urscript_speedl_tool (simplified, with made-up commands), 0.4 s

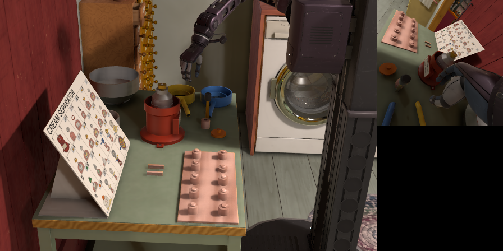R 25 728 1816, 0 100 0, -64 0 -77, 34, tips 12 16 104, 20 62 105, 5 62 105, -8 34 55, -18 33 50. Base. Camera 892, 1 45 89, 100 -2 0

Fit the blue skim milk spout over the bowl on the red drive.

speedl(in_tool([0.020, -0.112, 0.066, 0.00, 0.00, -0.71]), a=5)
rq_move(147)
set_thumb([0.000, 0.000, 0.000])
set_index([0.000, 0.000, 0.000])
set_middle([0.000, 0.000, 0.000])
set_ring([0.000, 0.000, 0.000])
set_little([0.000, 0.000, 0.000])
set_base([0.000, 0.000, 0.000])
